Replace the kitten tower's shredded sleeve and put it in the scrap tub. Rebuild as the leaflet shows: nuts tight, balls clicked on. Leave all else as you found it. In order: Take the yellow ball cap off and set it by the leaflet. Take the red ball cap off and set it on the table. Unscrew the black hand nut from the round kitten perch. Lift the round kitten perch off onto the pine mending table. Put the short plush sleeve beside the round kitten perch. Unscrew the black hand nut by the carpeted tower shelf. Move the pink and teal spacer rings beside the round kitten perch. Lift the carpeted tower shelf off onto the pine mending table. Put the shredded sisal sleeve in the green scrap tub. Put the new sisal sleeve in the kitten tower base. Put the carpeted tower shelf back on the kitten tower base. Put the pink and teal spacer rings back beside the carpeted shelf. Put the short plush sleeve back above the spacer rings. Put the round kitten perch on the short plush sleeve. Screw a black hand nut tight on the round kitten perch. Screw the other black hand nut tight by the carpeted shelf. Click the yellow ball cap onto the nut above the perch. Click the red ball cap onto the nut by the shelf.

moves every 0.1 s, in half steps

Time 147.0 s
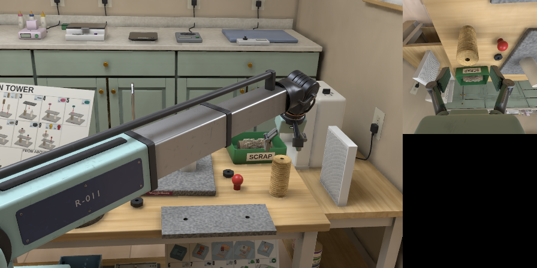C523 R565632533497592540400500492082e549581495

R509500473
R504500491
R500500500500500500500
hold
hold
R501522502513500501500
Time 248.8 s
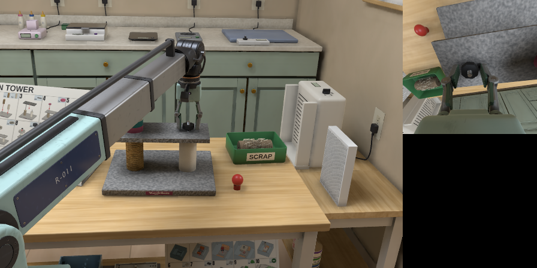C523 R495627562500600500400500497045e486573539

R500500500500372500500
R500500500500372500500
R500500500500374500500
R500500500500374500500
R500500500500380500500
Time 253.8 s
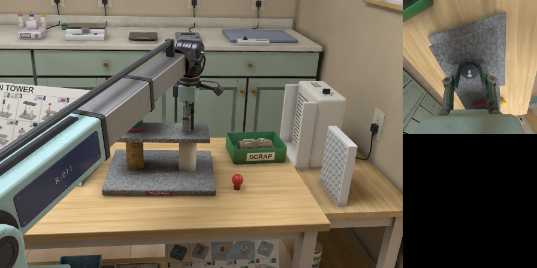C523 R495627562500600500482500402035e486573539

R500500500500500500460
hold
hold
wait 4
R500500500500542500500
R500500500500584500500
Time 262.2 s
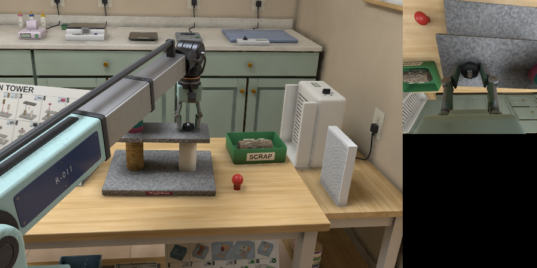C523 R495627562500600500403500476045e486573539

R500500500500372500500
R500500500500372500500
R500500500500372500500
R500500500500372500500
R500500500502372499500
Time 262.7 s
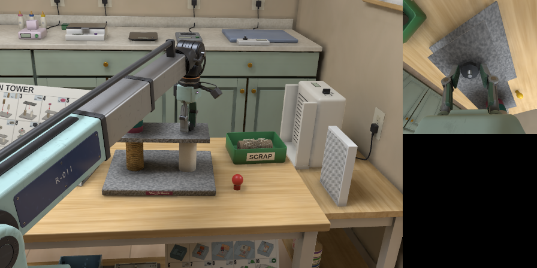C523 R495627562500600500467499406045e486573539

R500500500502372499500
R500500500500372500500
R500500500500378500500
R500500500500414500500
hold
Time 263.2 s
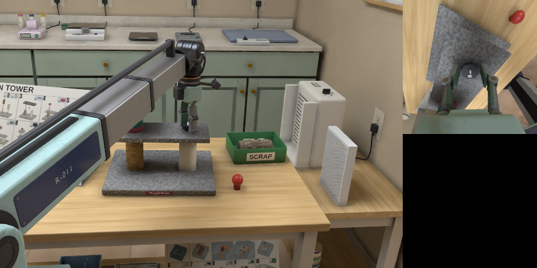C523 R495627562500600500555500416045e486573539

R500500500
R500500500500498500460
R500500500500500500460
R500500500500500500460
R500500500500500500460
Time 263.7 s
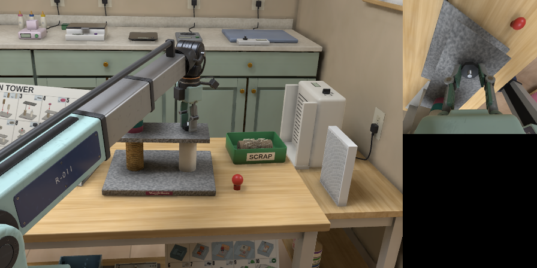C523 R495627562500600500559500419035e486573539

R500500500500500500490
R500500500500500500490
R500500500500500500490
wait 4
R500500500500544500500
R500500500500588500500
R500500500500618500500
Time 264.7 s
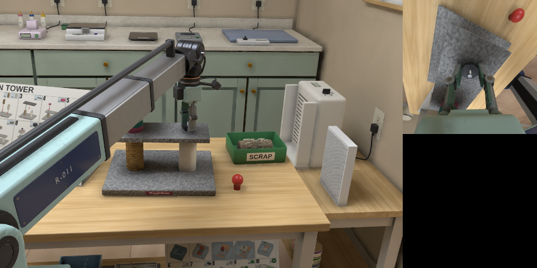C523 R495627562500600500540500408034e486573539

R500500500500624500500
R500500500500624500500
R500500500500626500500
R500500500500626500500
R500500500500626500500
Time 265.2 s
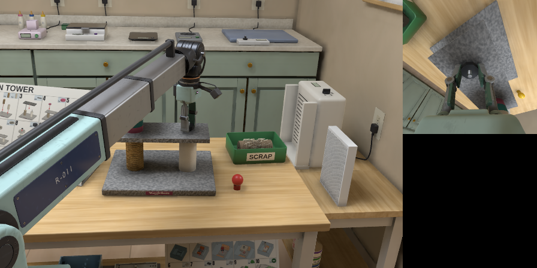C523 R495627562500600500447500415034e486573539

R500500500500626500500
R500500500500626500500
R500500500500626500500
R500500500500626500500
R500500500500626500500
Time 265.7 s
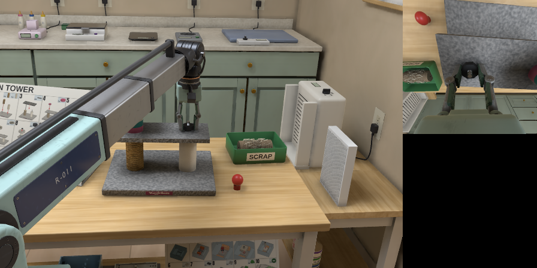C523 R495627562500600500400500495034e486573539

R500500500500626500500
R500500500500626500500
R500500500500620500500
R500500500500590500500
R500500500500554500511
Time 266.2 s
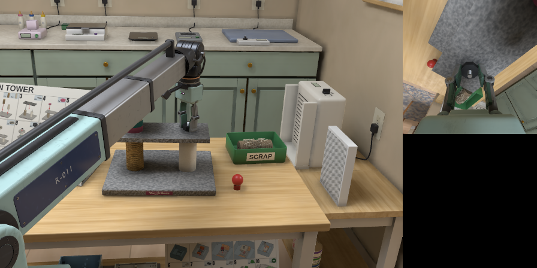C523 R495627562500600500435500576034e486573539

R500500500500524500500
hold
hold
R500500500500492500500
R500500500500456500500
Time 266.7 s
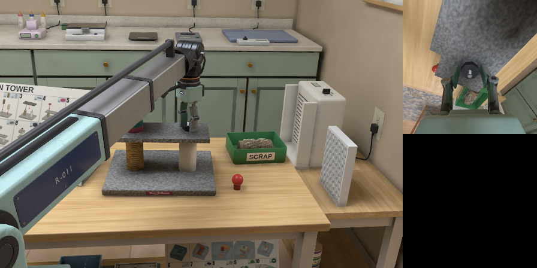C523 R495627562500600500442500582045e486573539

R500500500500414500500
R500500500500384500500
R500500500500374500500
R500500500500372500500
R500500500500372500500
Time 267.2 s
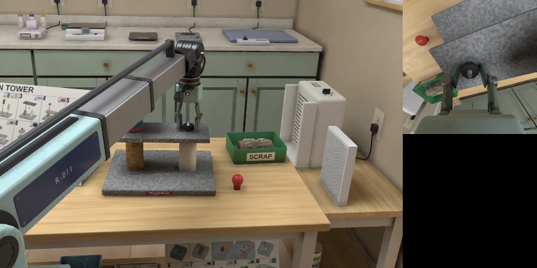C523 R495627562500600500401500515045e486573539

R500500500500372500500
R500500500500372500500
R500500500500372500500
R500500500500372500500
R500500500500372500500
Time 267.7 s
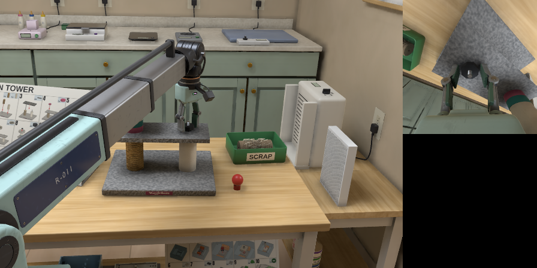C523 R495627562500600500433500426045e486573539

R500500500500372500500
R500500500500372500500
R500500500500372500500
R500500500500370500500
R500500500500378500500
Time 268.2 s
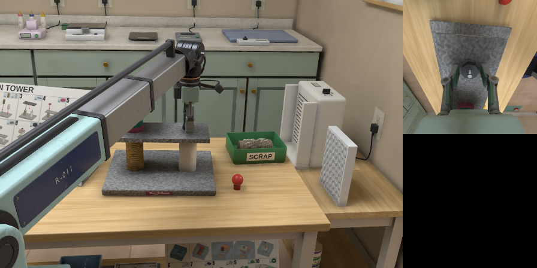C523 R495627562500600500525500403045e486573539

R500500500500416500500
R500500500500458500500
hold
R500500500500498500460
R500500500500500500460
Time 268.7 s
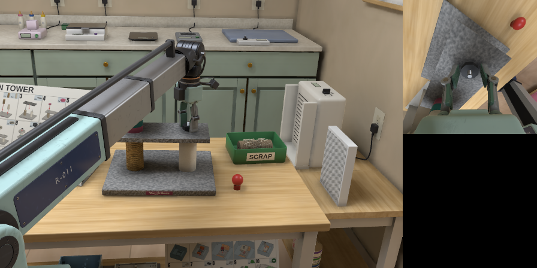C523 R495627562500600500559500419045e486573539

R500500500500500500460
R500500500500500500460
R500500500500500500490
R500500500500500500490
R500500500500500500490
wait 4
R500500500500544500500
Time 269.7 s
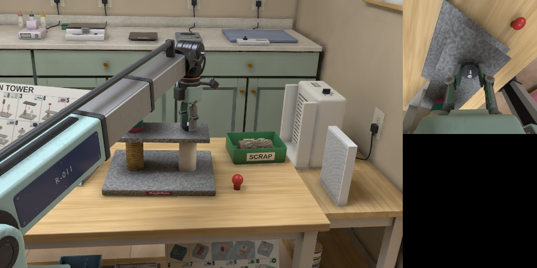C523 R495627562500600500559500419034e486573539

R500500500500586500500
R500500500500618500500
R500500500500624500500
R500500500500626500500
R500500500500626500500
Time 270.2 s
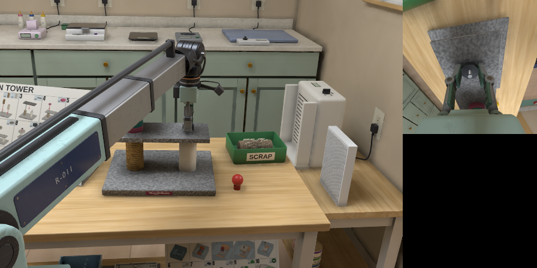C523 R495627562500600500484500401034e486573539

R500500500500626500500
R500500500500626500500
R500500500500626500500
R500500500500626500500
R500500500500626500500
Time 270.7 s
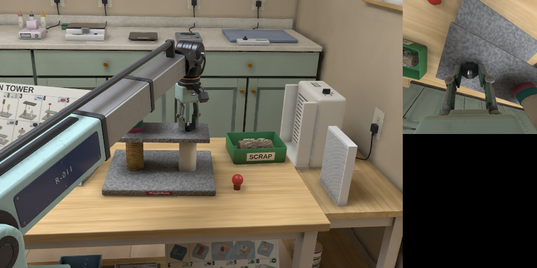C523 R495628562500600500409500458034e486573539

R500500500500626500500
R500500500500626500500
R500500500500626500500
R500500500500626500500
R500500500500620500500
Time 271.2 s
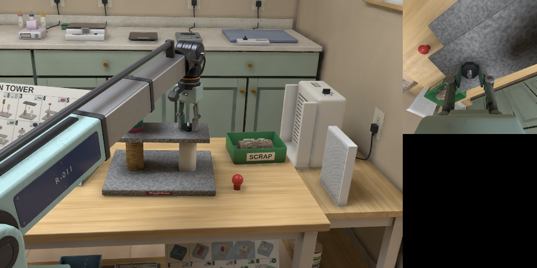C523 R495628562500600500414500551034e486573539

R500500500500590500500
R500500500500554500511
R500500500500524500500
hold
hold
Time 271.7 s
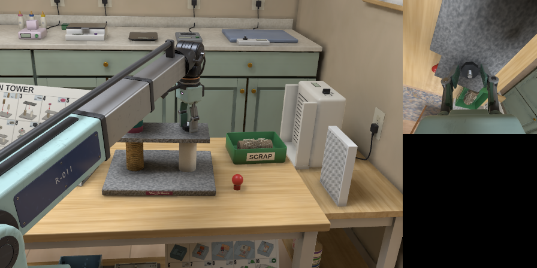C523 R495628562500600500443500582045e486573539

R500500500500492500500
R500500500500456500500
R500500500500416500500
R500500500500386500500
R500500500500376500500
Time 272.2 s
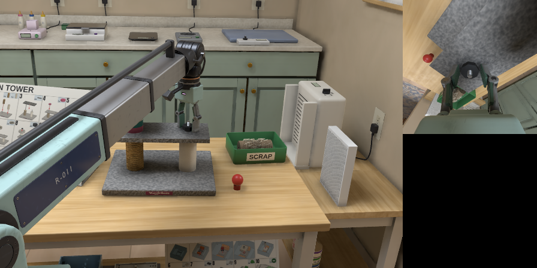C523 R495628562500600500415500553045e486573539

R500500500500372500500
R500500500500372500500
R500500500500372500500
R500500500500374500500
R500500500500374500500
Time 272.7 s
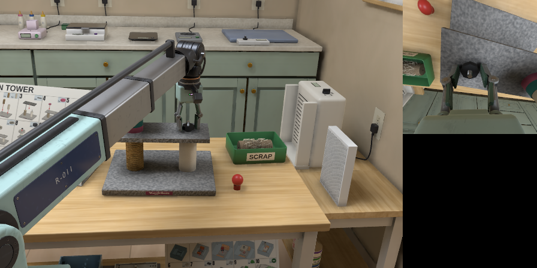C523 R495628562500600500409500459045e486573539

R500500500500372500500
R500500500500372500500
R500500500500372500500
R500500500500374500500
R500500500500374500500
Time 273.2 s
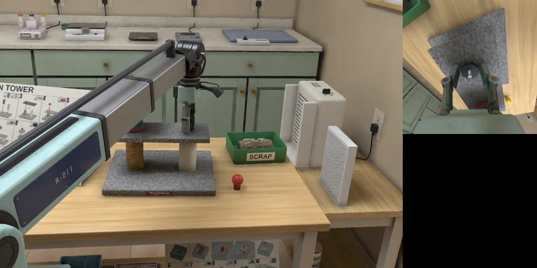C523 R495628562500600500484500401045e486573539

R500500500500372500500
R500500500500380500500
R500500500500416500500
R500500500500458500500
hold
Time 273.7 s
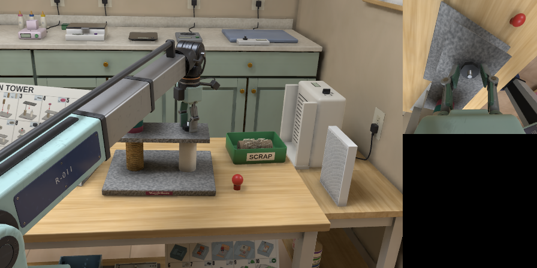C523 R495628562500600500556500417045e486573539

R500500500500498500460
R500500500500500500460
R500500500500500500460
R500500500500500500460
R500500500500500500490
